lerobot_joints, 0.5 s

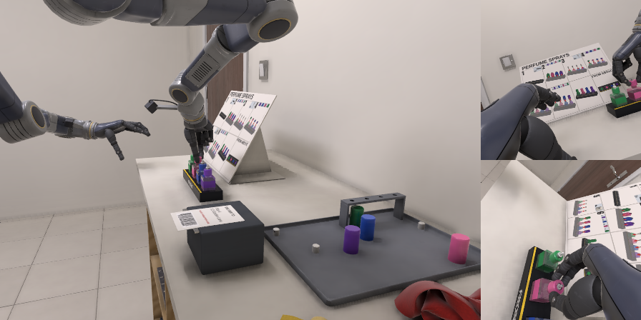R joints 29 88 -119 90 44 -41 64, 553 -86 926, 8 -11 -99, 90 43 2, 14, tips 16 33 124, 23 62 125, 6 62 125, -10 43 56, -22 41 51. L joints 16 43 25 35 65 -91 -84, 604 199 929, 16 -73 -66, -57 48 -66, 96, tips 15 12 123, 21 -106 124, 4 -106 125, -13 -107 122, -28 -104 102. Torso joints 654. Base. Camera -263 -584 1149, 89 39 -24, 41 -91 1
{"right_j1.pos": 28.6, "right_j2.pos": 88.3, "right_j3.pos": -118.7, "right_j4.pos": 90.4, "right_j5.pos": 43.7, "right_j6.pos": -41.4, "right_j7.pos": 63.7, "right_grip.pos": 14, "right_thumb_x.pos": 15.9, "right_thumb_y.pos": 32.9, "right_thumb_z.pos": 123.9, "right_index_x.pos": 23.5, "right_index_y.pos": 61.9, "right_index_z.pos": 125.0, "right_middle_x.pos": 5.9, "right_middle_y.pos": 61.7, "right_middle_z.pos": 124.6, "right_ring_x.pos": -10.1, "right_ring_y.pos": 43.2, "right_ring_z.pos": 55.9, "right_little_x.pos": -21.7, "right_little_y.pos": 41.5, "right_little_z.pos": 50.8, "left_j1.pos": 16.1, "left_j2.pos": 42.8, "left_j3.pos": 25.4, "left_j4.pos": 35.3, "left_j5.pos": 64.7, "left_j6.pos": -90.7, "left_j7.pos": -84.2, "left_grip.pos": 100, "left_thumb_x.pos": 15.1, "left_thumb_y.pos": 12.0, "left_thumb_z.pos": 123.1, "left_index_x.pos": 21.1, "left_index_y.pos": -105.7, "left_index_z.pos": 124.2, "left_middle_x.pos": 4.0, "left_middle_y.pos": -106.2, "left_middle_z.pos": 125.3, "left_ring_x.pos": -12.5, "left_ring_y.pos": -106.9, "left_ring_z.pos": 121.6, "left_little_x.pos": -28.1, "left_little_y.pos": -104.4, "left_little_z.pos": 102.2, "t1.pos": 654.1, "forward.pos": 0.0, "left.pos": 0.0, "turn_left.pos": 0.0}

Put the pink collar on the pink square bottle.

{"right_j1.pos": 19.3, "right_j2.pos": 83.6, "right_j3.pos": -113.1, "right_j4.pos": 86.1, "right_j5.pos": 42.7, "right_j6.pos": -68.7, "right_j7.pos": 89.4, "right_grip.pos": 0, "right_thumb_x.pos": 17.0, "right_thumb_y.pos": 49.0, "right_thumb_z.pos": 117.9, "right_index_x.pos": 22.5, "right_index_y.pos": 53.0, "right_index_z.pos": 122.1, "right_middle_x.pos": 5.7, "right_middle_y.pos": 55.0, "right_middle_z.pos": 121.8, "right_ring_x.pos": -10.2, "right_ring_y.pos": 43.4, "right_ring_z.pos": 55.7, "right_little_x.pos": -21.0, "right_little_y.pos": 40.7, "right_little_z.pos": 51.6, "left_j1.pos": 16.1, "left_j2.pos": 42.9, "left_j3.pos": 25.4, "left_j4.pos": 35.1, "left_j5.pos": 64.6, "left_j6.pos": -90.7, "left_j7.pos": -84.2, "left_grip.pos": 100, "left_thumb_x.pos": 15.0, "left_thumb_y.pos": 12.0, "left_thumb_z.pos": 123.1, "left_index_x.pos": 21.1, "left_index_y.pos": -105.7, "left_index_z.pos": 124.2, "left_middle_x.pos": 4.0, "left_middle_y.pos": -106.2, "left_middle_z.pos": 125.3, "left_ring_x.pos": -12.6, "left_ring_y.pos": -106.9, "left_ring_z.pos": 121.5, "left_little_x.pos": -28.2, "left_little_y.pos": -104.4, "left_little_z.pos": 102.2, "t1.pos": 654.1, "forward.pos": 0.0, "left.pos": 0.1, "turn_left.pos": 0.0}
